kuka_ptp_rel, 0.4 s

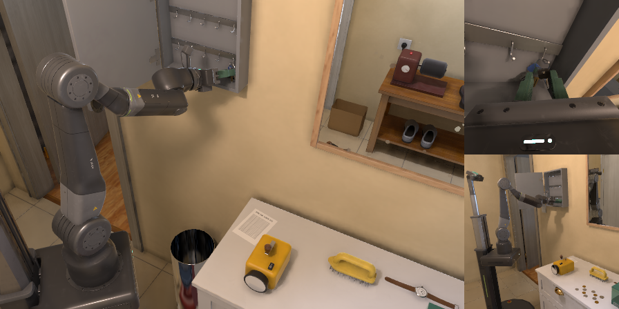R joints -32 16 100 -141 20 121, 557 343 555, 93 33 -16, 37 -83 42, 29. Torso joints 545. Camera 207 -834 1247, 23 73 -65, 96 -29 2

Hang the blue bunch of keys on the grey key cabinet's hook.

PTP_REL {A1 -0.70, A2 -5.09, A3 5.47, A4 1.05, A5 0.86, A6 -0.49}
GRIP(38.0)
